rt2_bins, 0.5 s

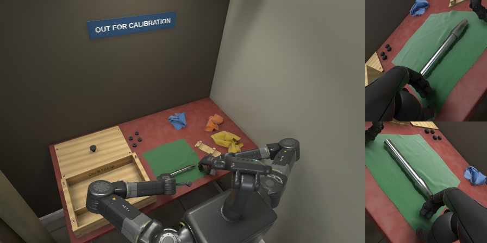R 376 -216 873, 0 0 -100, 94 33 0, 22, tips 15 28 125, 24 65 125, 6 65 125, -10 40 66, -22 39 59. L 378 28 873, 0 0 -100, -94 34 0, 20, tips 15 -31 124, 24 -66 125, 6 -65 125, -10 -40 66, -21 -39 59. Base. Camera -194 369 2026, 60 -40 -69, -49 -87 9

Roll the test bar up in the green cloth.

0 128 128 123 128 128 128 197 128 128 128 128 128 128 128 128 128 128 128 128 128 128 128 127 128 122 128 128 128 199 128 128 128 128 128 128 128 128 128 128 127 128 128 128 128 128 128 128
